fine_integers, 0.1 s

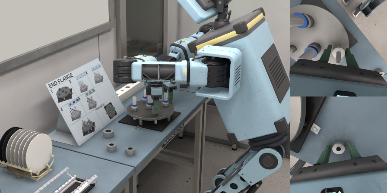R 447 -209 20, -1 1 -100, 78 -63 -1, 53. L 392 55 80, 0 0 -100, -50 87 0, 43. Base. Camera -411 1769 908, 42 -83 -37, -90 -45 -1
44706,-20892,1975,-28243,-13445,-8,5253,39249,5484,7991,-8152,30340,13,4322,0,0,0

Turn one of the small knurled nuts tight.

44716,-20891,1996,-28244,-13444,-12,5253,39262,5478,8026,-10835,29484,16,4322,17,-8,1
